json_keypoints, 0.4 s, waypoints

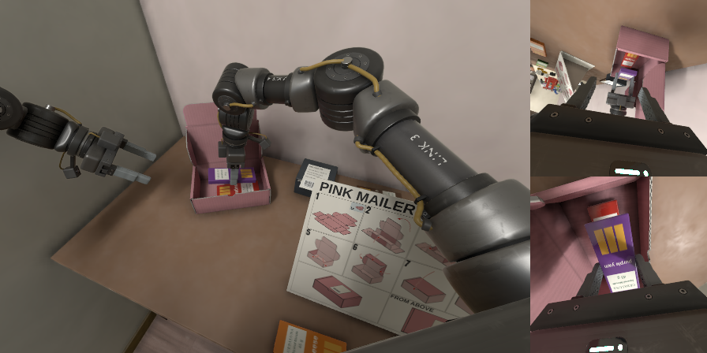R 625 -23 107, 1 15 -99, -100 3 0, 57. L 591 187 208, -3 -74 -67, 100 -4 0, 75. Base. Camera 129 -17 593, 68 -15 -72, -22 -98 0
{"right": {"points": [623.8, -42.0, 225.3, 663.4, -24.7, 106.8, 586.0, -22.2, 106.6]}, "left": {"points": [594.3, 276.8, 288.1, 638.8, 185.6, 208.3, 543.7, 189.2, 207.9]}, "base": [0.0, 0.0, 0.000]}

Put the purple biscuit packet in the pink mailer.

{"right": {"points": [630.7, -39.4, 201.4, 667.3, -27.1, 81.9, 593.5, -24.7, 82.4]}, "left": {"points": [594.4, 276.5, 288.3, 638.9, 185.3, 208.5, 543.7, 189.0, 208.0]}}
